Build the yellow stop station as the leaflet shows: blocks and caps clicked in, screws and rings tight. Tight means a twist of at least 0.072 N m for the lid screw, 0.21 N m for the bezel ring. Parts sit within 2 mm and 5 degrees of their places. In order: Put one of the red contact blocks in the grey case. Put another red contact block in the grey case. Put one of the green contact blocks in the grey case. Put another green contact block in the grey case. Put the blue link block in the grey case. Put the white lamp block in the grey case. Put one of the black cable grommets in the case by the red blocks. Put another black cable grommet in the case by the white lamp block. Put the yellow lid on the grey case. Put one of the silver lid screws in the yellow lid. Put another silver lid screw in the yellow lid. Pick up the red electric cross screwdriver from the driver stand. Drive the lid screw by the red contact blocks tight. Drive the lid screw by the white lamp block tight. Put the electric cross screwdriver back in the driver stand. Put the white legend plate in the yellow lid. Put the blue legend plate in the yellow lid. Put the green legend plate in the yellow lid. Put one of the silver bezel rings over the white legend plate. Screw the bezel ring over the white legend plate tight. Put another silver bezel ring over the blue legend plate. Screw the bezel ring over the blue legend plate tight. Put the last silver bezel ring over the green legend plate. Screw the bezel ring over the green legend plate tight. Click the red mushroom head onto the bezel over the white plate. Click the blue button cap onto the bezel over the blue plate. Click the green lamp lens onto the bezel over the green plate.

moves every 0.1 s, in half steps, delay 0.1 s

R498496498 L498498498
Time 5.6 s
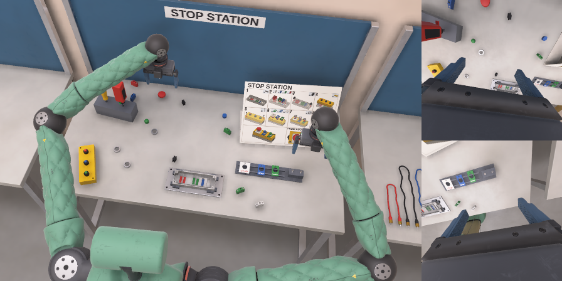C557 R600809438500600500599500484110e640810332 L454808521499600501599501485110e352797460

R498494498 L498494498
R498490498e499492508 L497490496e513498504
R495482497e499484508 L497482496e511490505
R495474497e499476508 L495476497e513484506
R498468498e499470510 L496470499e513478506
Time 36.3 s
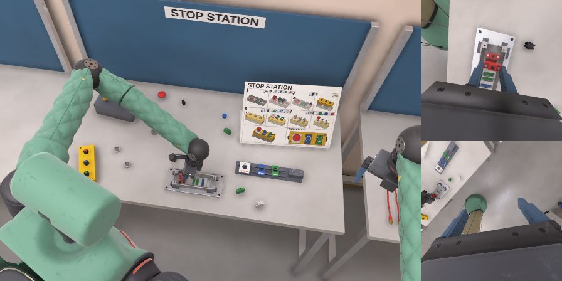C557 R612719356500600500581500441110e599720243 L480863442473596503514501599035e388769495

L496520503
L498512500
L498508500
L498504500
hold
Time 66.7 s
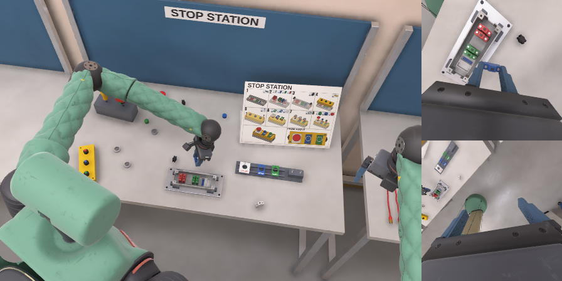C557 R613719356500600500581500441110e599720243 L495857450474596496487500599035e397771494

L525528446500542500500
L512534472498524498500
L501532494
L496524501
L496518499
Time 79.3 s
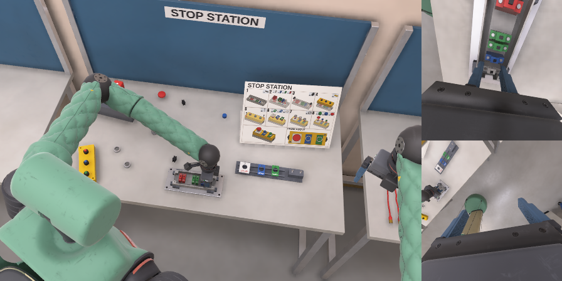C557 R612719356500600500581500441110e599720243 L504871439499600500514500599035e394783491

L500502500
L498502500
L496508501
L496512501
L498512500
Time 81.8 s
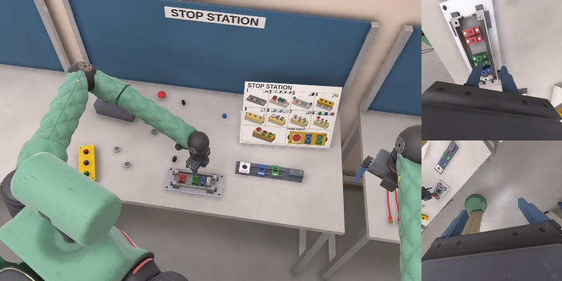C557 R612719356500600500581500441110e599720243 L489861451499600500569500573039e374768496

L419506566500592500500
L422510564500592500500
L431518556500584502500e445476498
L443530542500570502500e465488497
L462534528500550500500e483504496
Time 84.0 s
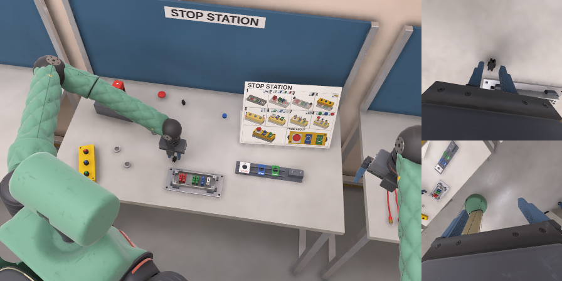C557 R612719356500600500581500441110e599720243 L466874469499600501597501475034e355764494

L500518498
L498512498
L496504499
hold
hold
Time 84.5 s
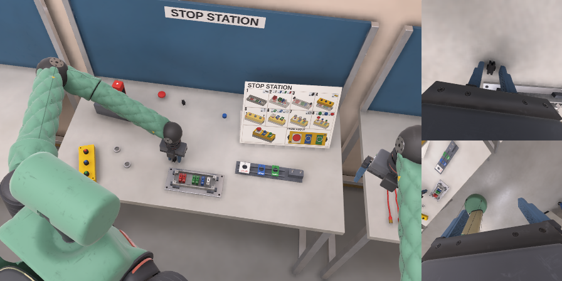C557 R612719356500600500581500441110e599720243 L466877469499600501597501474034e356766494

L498498500500500500475
hold
hold
hold
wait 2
L496492499
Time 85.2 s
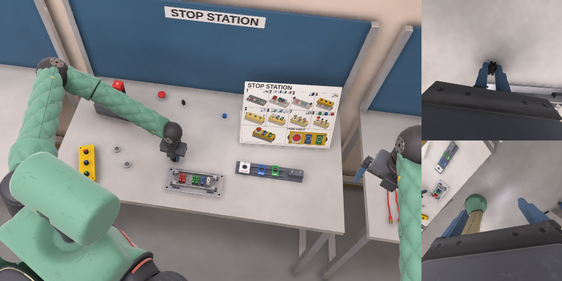C557 R612719356500600500581500441110e599720243 L466877469499600500597501474017e356766494

L496480499
L497468492
L499458478500496500500
L500456456500492500500
L501456435500490500500e521488505
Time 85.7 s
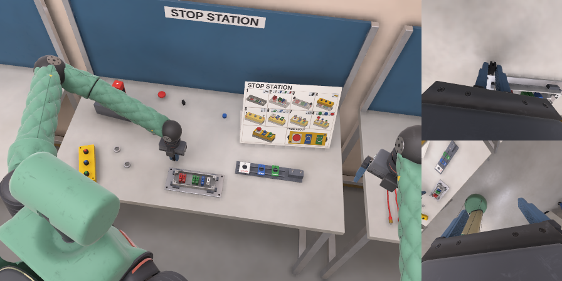C557 R612719356500600500581500441110e599720243 L466869464499600501597501477017e355763494

L503460421500490500500
L502470415500490500500
L499488425500490500500
L499506450498492500500
L498516470
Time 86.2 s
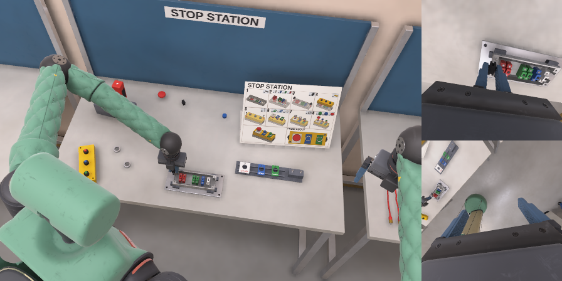C557 R613719356500600500581500441110e599720243 L468864445499600501599501486017e361764495

L499518490500498498500
L498516498
L498510500
L498504500
hold
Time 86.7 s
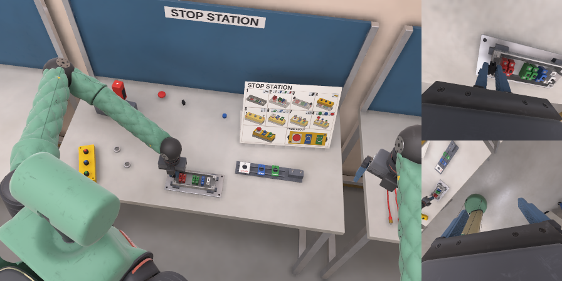C557 R612719356500600500581500441110e599720243 L468868444500600501599500487017e362767495

hold
L496498501
hold
hold
hold
L495502497500502500500
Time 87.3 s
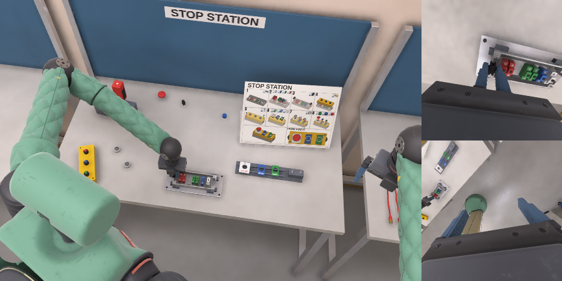C557 R612719356500600500581500441110e599720243 L468868444500600501599500487017e361767495

L495508497500504500500
L498506498
L500502500
L496500501
L494500501
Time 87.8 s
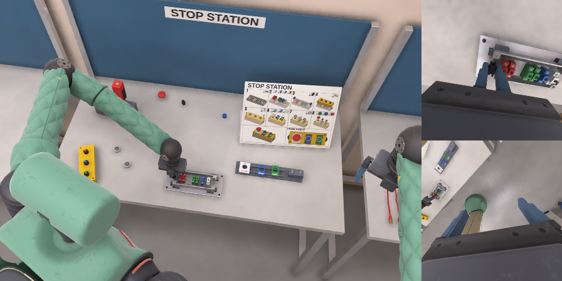C557 R612719356500600500581500441110e599720243 L468870444500600501599500485017e362768495

L494500499
L495500497
L497500496
L499502496
L500502498
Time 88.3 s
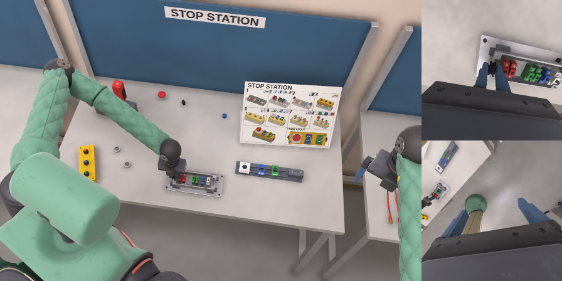C557 R612719356500600500581500441110e599720243 L467870443500600501599500485017e362768495

L500500500
L498500502
hold
L496502501
L495502497
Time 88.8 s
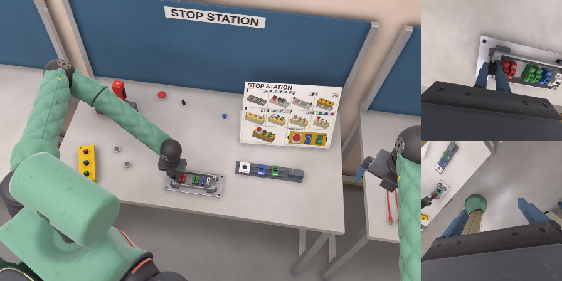C557 R612719356500600500581500441110e599720243 L467871444500600501599500485017e362768495

hold
hold
hold
L498506500e514502500
L498512500e516504500
L498512500
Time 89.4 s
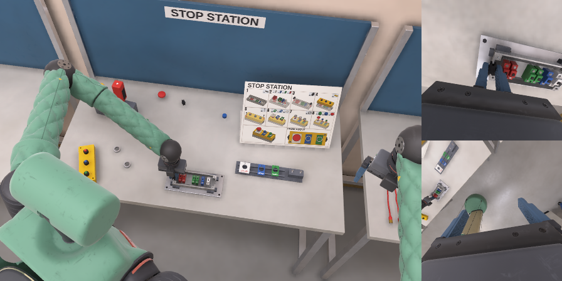C557 R612719356500600500581500441110e599720243 L467872444500600501599500485017e363769495

L498508500
hold
hold
hold
L498498498500500500514
L498498498500500500504
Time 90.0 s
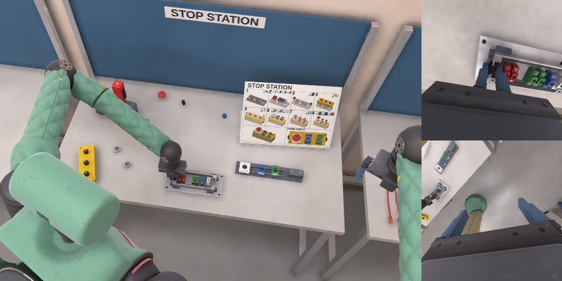C557 R612719356500600500581500441110e599720243 L467874444500600500599500485017e363769495

hold
hold
L498496500
L498478500
L498460498
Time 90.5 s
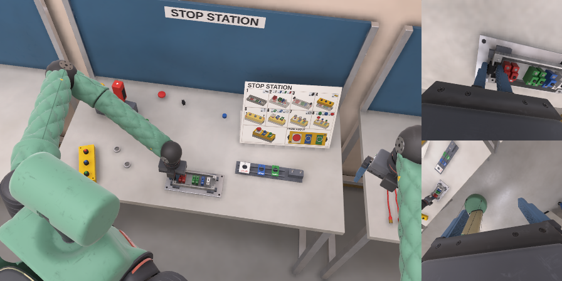C557 R613719356500600500581500441110e599720243 L467873443499600500599501485021e363769495

L496458499
L496460503
L499462524500494500500
L501464548500488500513
L501476577500484500500e480476501
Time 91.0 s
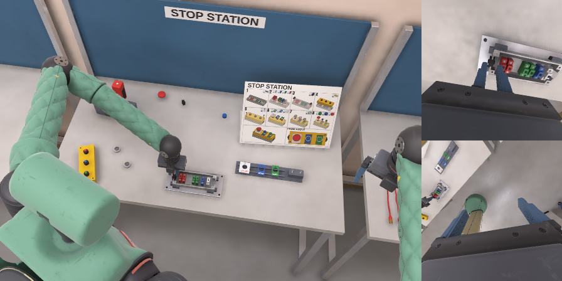C557 R612719356500600500581500441110e599720243 L468863447500600501599500488021e359763495

L504486598500480500500e482478501
L505494608500478500500
L504498609500478500500
L504500609500478500500
L504502609502478500500
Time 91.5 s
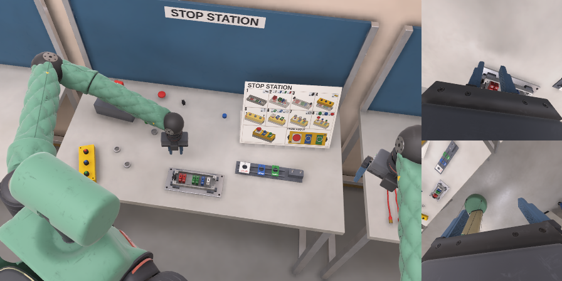C557 R612719356500600500581500441110e599720243 L469861474499600500600501507034e352760494

L503502605502480500500e506502501
L503502607502478500500e512500502
L503502607500478500500e521502503
L505502606500478500500e523506503
L504502609502478498500e529508504
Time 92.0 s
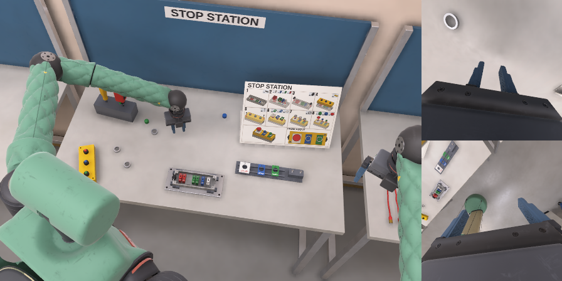C557 R612719356500600500581500441110e599720243 L470862504499600500596501528034e354759495

L502502609502480500500
L503500607502480500500
L507500606502478500500
L505504604502478500500
L502510601502480500500
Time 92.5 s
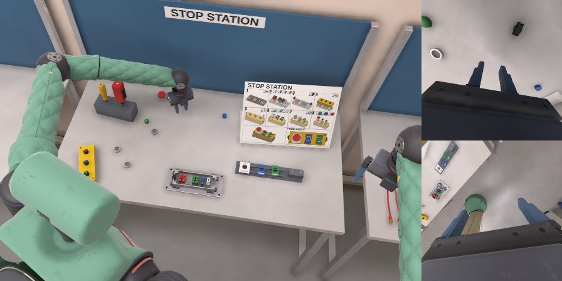C557 R612719356500600500581500441110e599721243 L472863534499600500588501547034e361762496

L500522585502482500500
L499532563502486500500
L500532530500492498500
L499526508
L498516498502500500500e526512498
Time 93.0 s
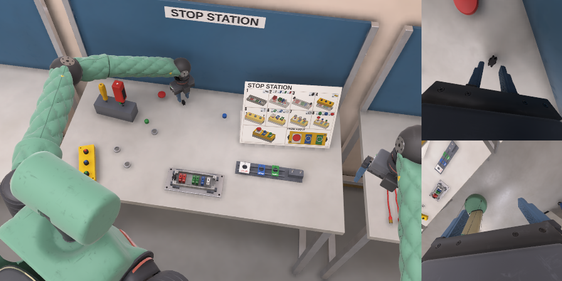C557 R612719356500600500581500441110e599721243 L473870551499600499582501558034e368767495

L497508496
hold
hold
L496498501
hold
